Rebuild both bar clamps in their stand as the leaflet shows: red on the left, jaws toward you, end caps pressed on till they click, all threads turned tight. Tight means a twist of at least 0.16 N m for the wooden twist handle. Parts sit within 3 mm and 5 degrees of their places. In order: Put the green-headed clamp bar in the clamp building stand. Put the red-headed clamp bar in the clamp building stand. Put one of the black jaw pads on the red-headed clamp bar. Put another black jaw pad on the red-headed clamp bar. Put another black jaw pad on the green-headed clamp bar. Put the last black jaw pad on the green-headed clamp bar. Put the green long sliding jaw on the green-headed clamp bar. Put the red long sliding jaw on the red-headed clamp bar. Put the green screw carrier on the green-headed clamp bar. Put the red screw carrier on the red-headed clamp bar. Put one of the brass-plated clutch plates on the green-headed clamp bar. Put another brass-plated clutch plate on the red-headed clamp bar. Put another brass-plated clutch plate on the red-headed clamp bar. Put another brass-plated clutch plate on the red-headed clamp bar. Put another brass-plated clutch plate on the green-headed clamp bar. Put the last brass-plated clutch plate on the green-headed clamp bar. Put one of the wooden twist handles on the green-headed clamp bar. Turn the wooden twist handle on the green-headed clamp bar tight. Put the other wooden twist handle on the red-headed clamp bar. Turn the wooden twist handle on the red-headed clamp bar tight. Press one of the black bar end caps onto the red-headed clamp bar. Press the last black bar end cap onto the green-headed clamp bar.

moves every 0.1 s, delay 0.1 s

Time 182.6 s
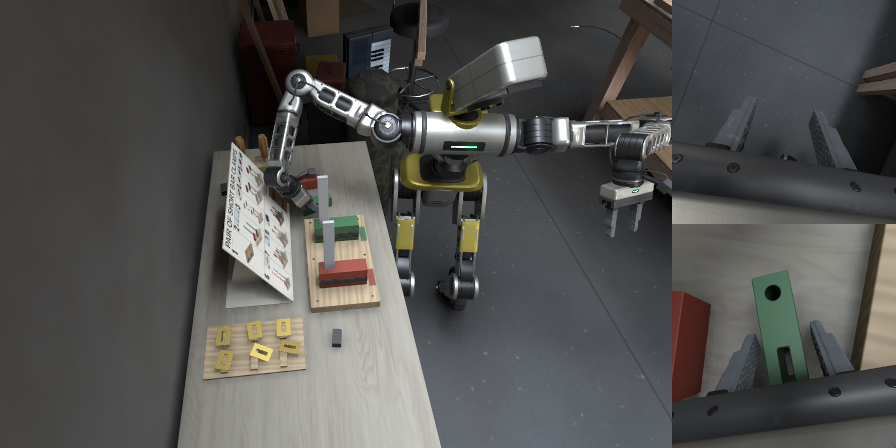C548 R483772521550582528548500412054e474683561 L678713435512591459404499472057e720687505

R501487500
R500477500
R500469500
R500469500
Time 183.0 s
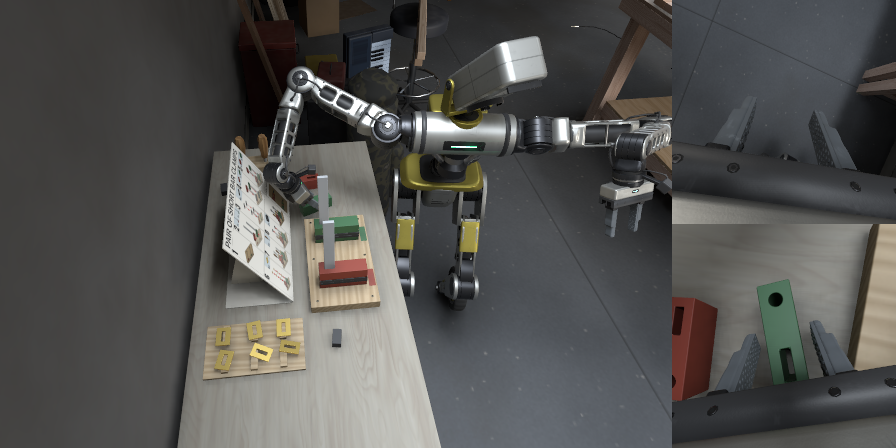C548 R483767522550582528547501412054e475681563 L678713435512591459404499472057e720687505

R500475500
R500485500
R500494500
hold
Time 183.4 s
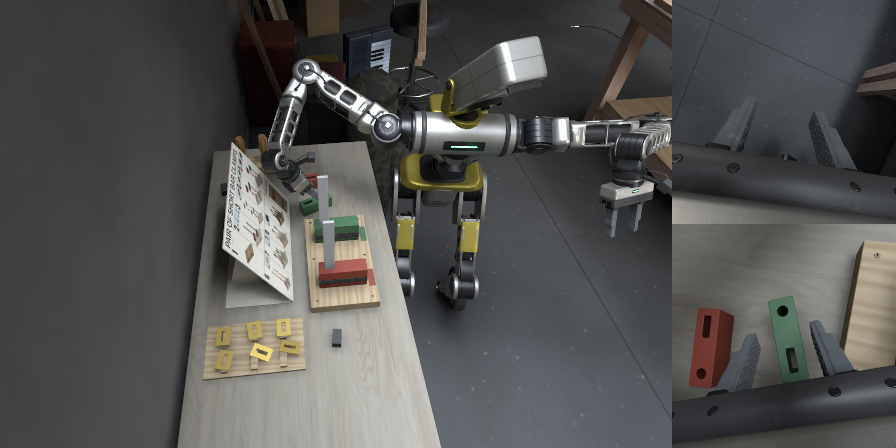C548 R483756522550582528548500412054e479678566 L678713435512591459404499472057e720687505

R500500500
hold
B499500496
B497500486
B493500471
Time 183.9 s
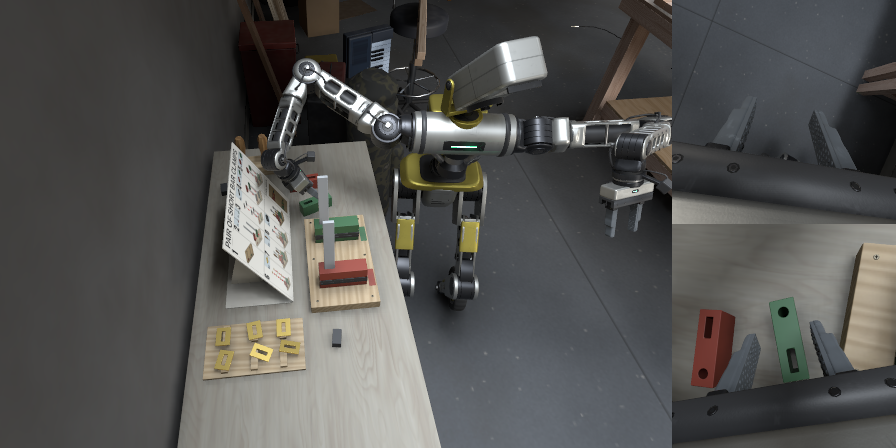C548 R483756522550582527547500412054e479678567 L678713435511591459404499472057e720687505

R500500501 L499500500 B489500456
B486501444
R500500501 B484501436
R500500501 L500500500 B483501431
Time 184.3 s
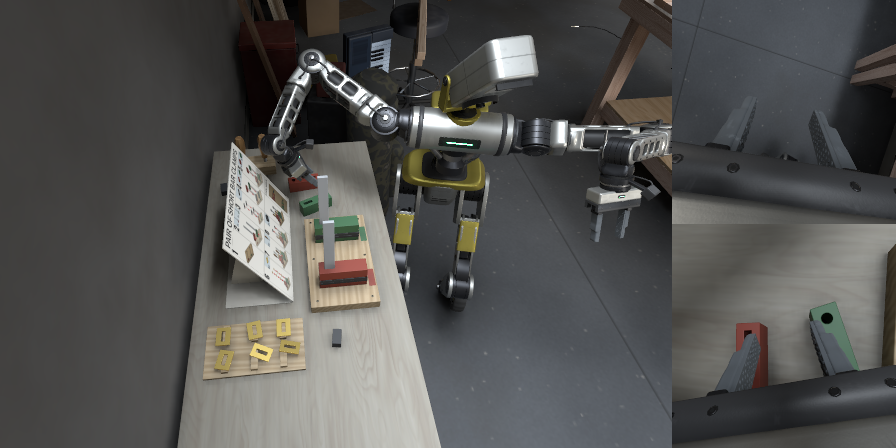C548 R482756540553582521536501407054e484678585 L665713430506591458401499484057e716687494

L499499500 B483501429
R500500500500501500500 B483501430
B484501436
R500500500 B487501446
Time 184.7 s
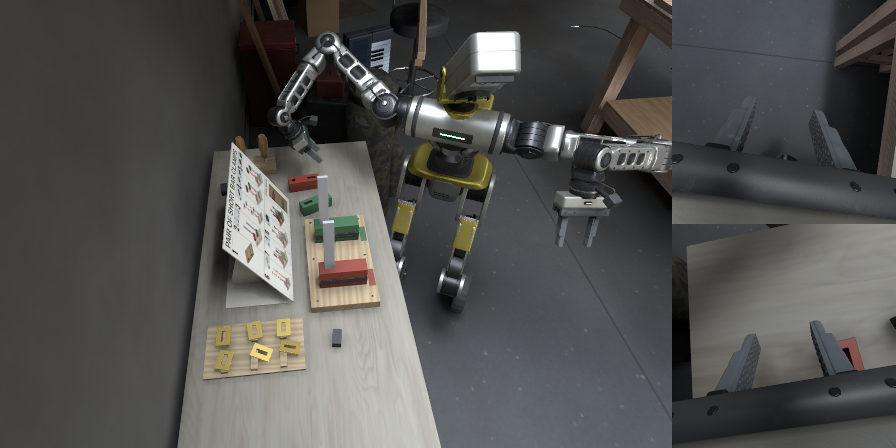C548 R487756571557582509515500401054e498678615 L641713425498591458400500505057e705687477

B490501458
L501501499 B493500471
R500500499500499500500 B497500486
R499500498 L501500500
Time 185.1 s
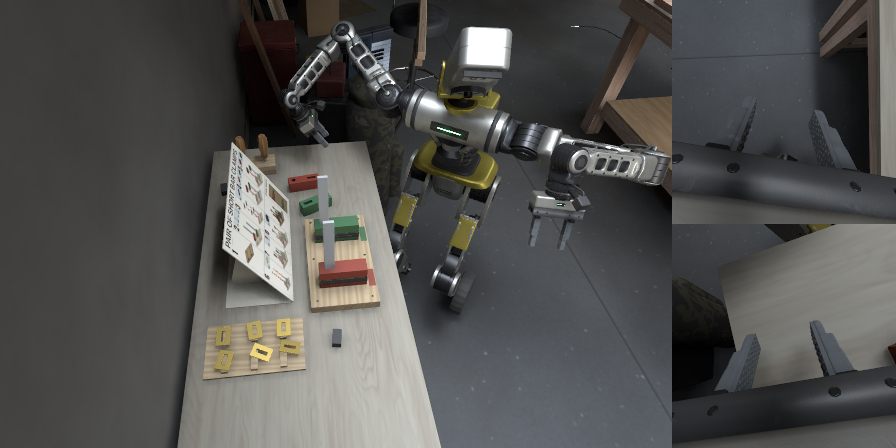C548 R493756590557582501501500400054e509678632 L627713424492591458402500518057e696687467

hold
R500500500
hold
hold
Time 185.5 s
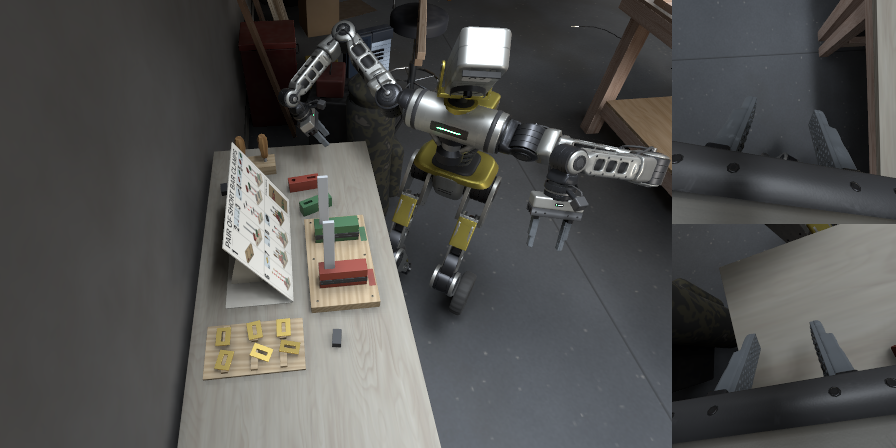C548 R493756590557582501502500400054e509678632 L626713424492591458402500519057e696687467

hold
R502501492500499501500
R505502482500497504500
R506505469499494508500
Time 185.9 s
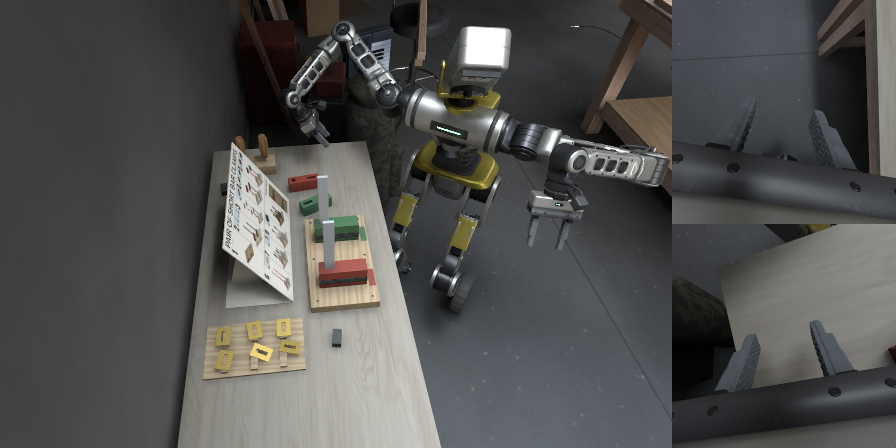C548 R493756588556583502503500400054e509678632 L626713424492591458402499519057e696687467

R504507459499491512500
R500508452498488516500
R497507448496486518500
R494506447495486518500
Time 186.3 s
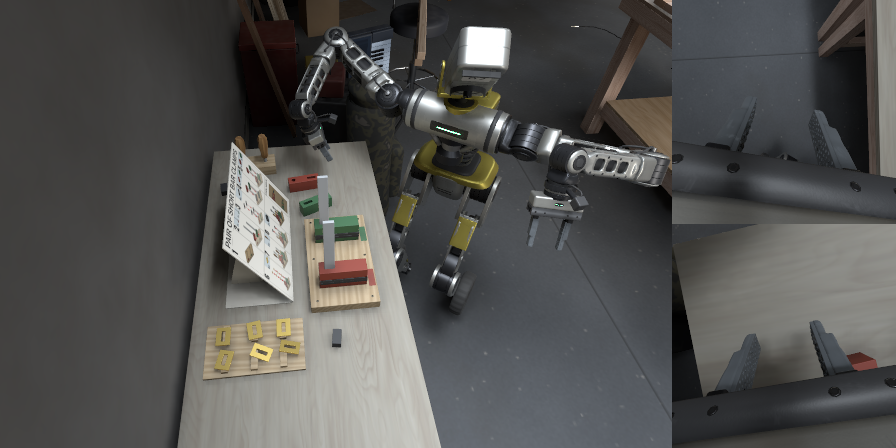C548 R494759570538592508518501402054e502681628 L626713424492591458402499519057e696687467

R493504446495486517500
R495502445494487516500
R498500446494489514500
R501498449495491511500
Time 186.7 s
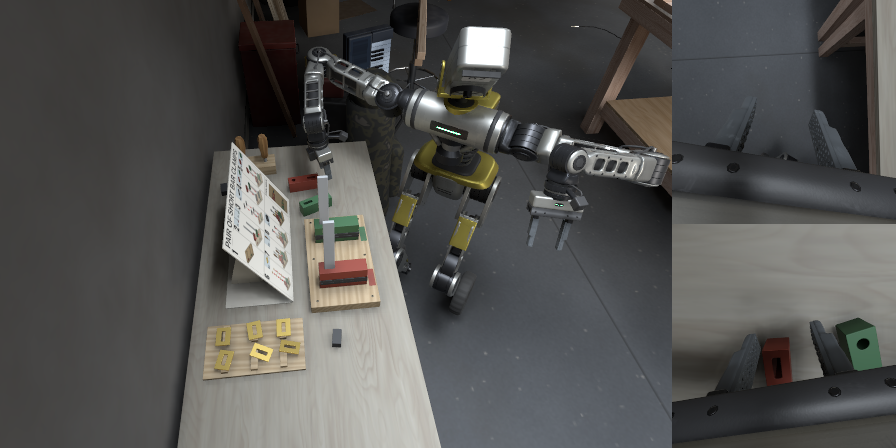C548 R492760546512599505538500407054e487693617 L626713424492591458402500519057e696687467

R503498454495493509500
R504499465496495506500
R504499477498497503500
R503500488
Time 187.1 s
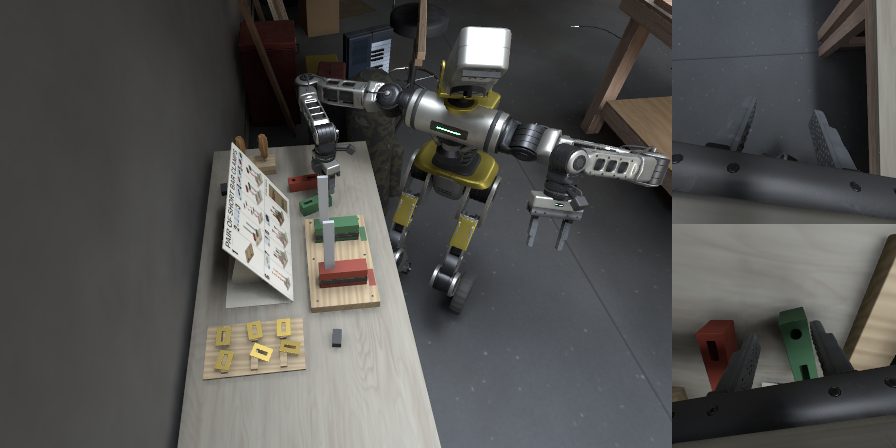C548 R493760529501600500546500411054e477708600 L626713424492591458402499519057e696687467

hold
hold
hold
hold
hold
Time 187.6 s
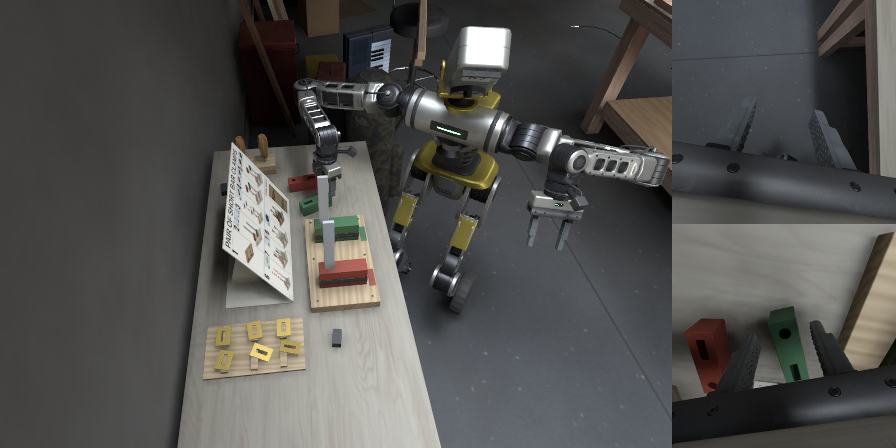C548 R493760527500600500547500412054e476711596 L626713424492591458402499519057e696687467

R500500501
hold
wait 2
R500509501
R500519501500499501500
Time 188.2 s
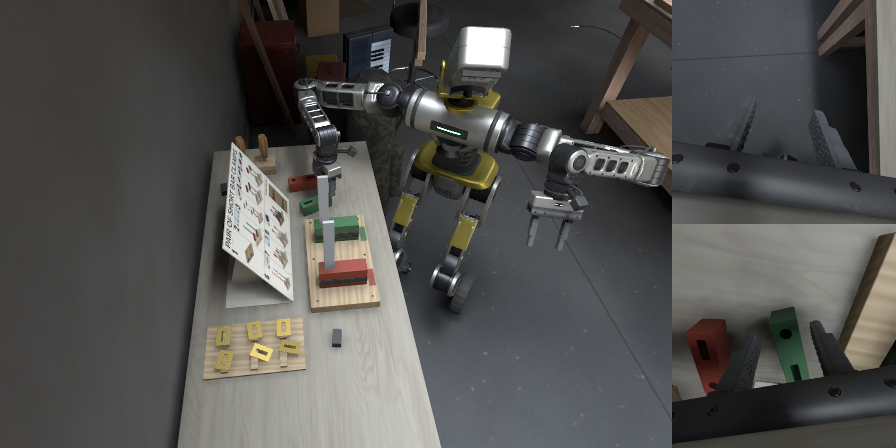C548 R493760527500600500547500412054e476710597 L626713424492591458402499519057e696687467

R500526501
R500527500
R500522500
R500514500
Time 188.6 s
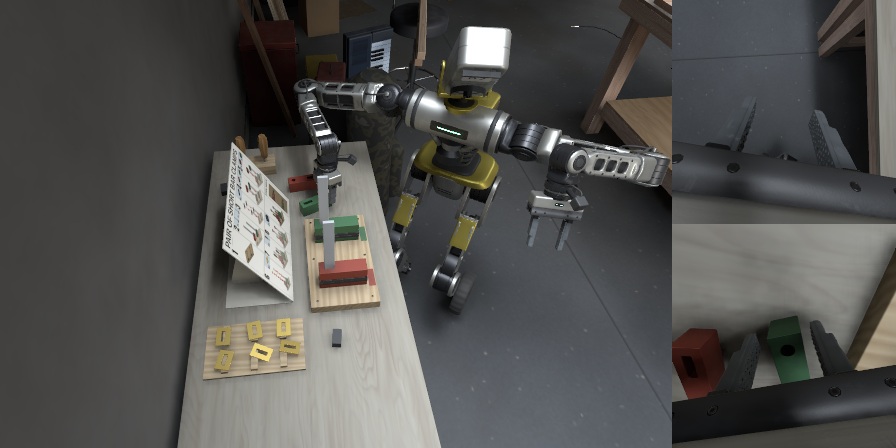C548 R493770527500600500547500412054e476712597 L626713424492591458402499519057e696687467

R500507500
hold
hold
hold
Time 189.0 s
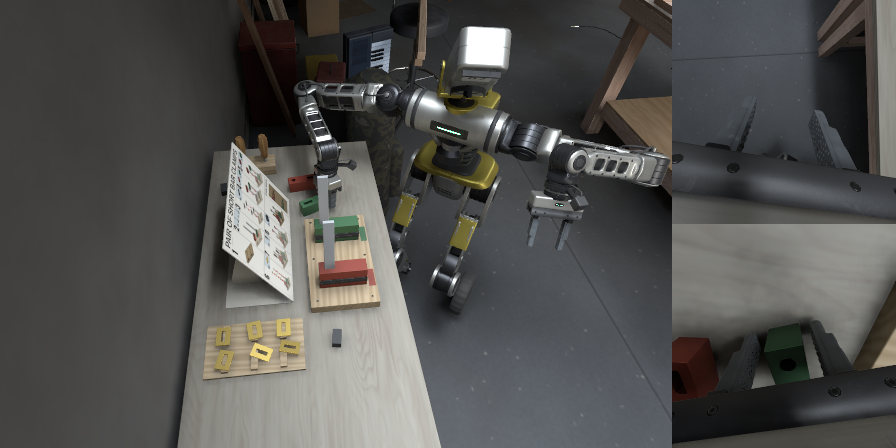C548 R493774527500600500547500412054e476713597 L626713424492591458402499519057e696687467

hold
hold
R500499499
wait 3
R500500500500500500460
R500500500500500500460
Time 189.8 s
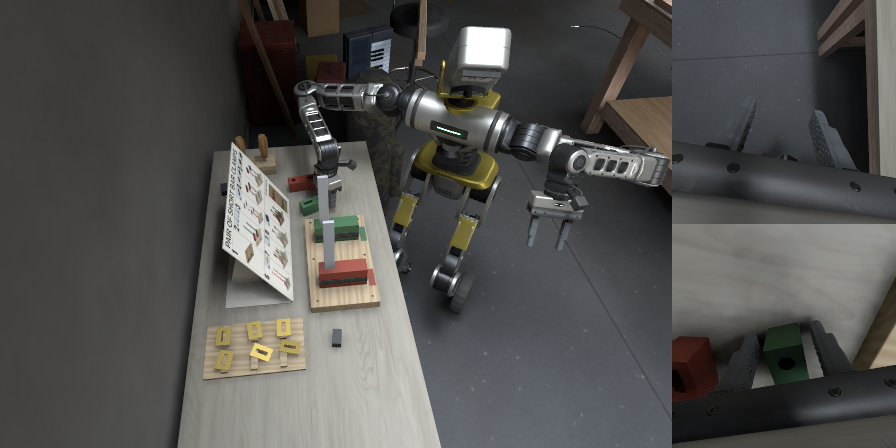C548 R493773527499600500547500412054e476713597 L626713424492591458402499519057e696687467

R500500500500500500464
hold
R500496500
R499488499
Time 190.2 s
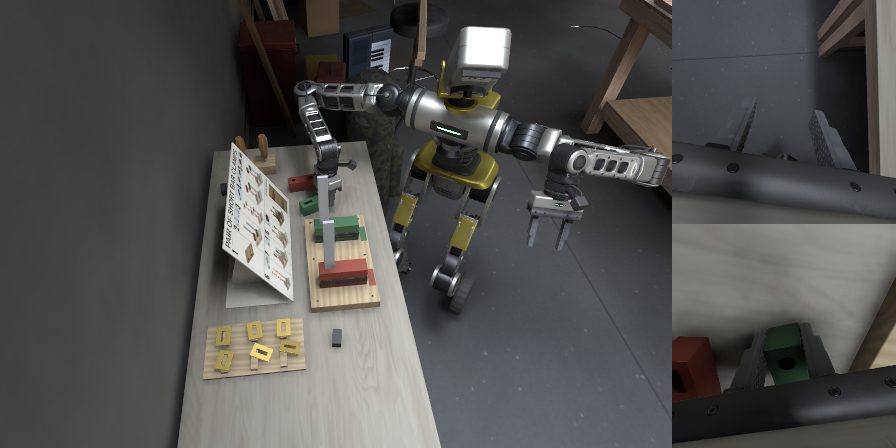C548 R493773527500600500547500412034e476713597 L626713424492591458402499519057e696687467

R497476495499501500500
R494465490499502500500e497495492
R493456486500503501500e494497485
R492452484500504501500
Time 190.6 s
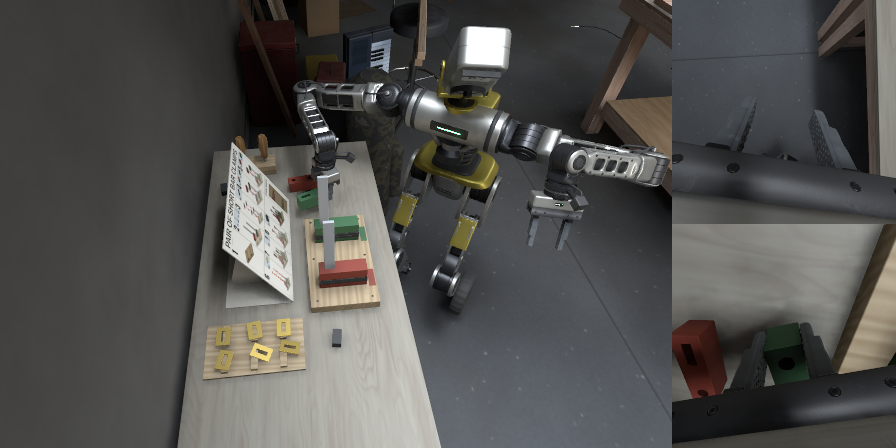C548 R492762524500600500546500411034e476712595 L626713424492591458402500519057e696687467

R492451483500505501500
R492451482500506500500
R493451481500506500500e494489470
R494452480500507500500e495479470
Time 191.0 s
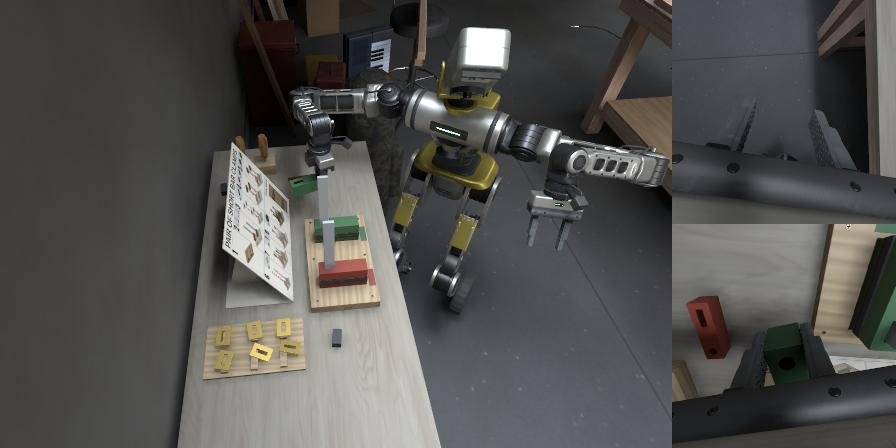C548 R488741517500600500538500408034e473712584 L626713424492591458402500519057e696688467

R495452479500507501500e497470472 Le500500500
R495452478500507501500e500462474
R496452477499507501500e503456478
R498452476499507501500e507454478
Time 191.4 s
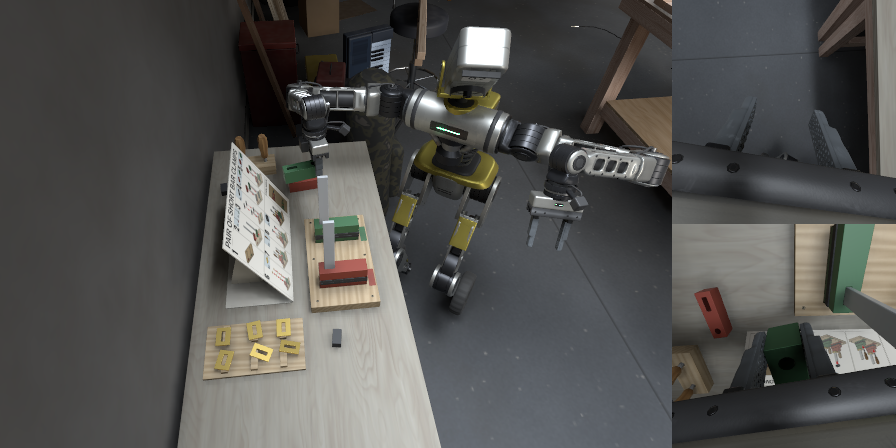C548 R486720508501600501528501404034e471699572 L626713424492591458402500519057e696687467

R501453475499507501500e511454477
R504454474499506501500e514457476
R513460478499506501500e516461480
R526472486499506501500e516465488
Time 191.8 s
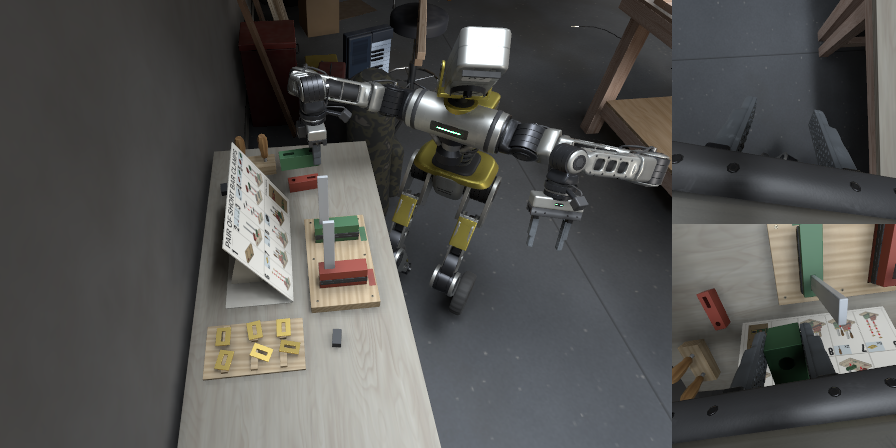C548 R487701497501600501518500402034e475680562 L626713424492591458402500519057e696687467

R533488500499505501500e511475503
R531503517499504501500e504485518
R523511524500503500500e499494524
R515510521e497500519
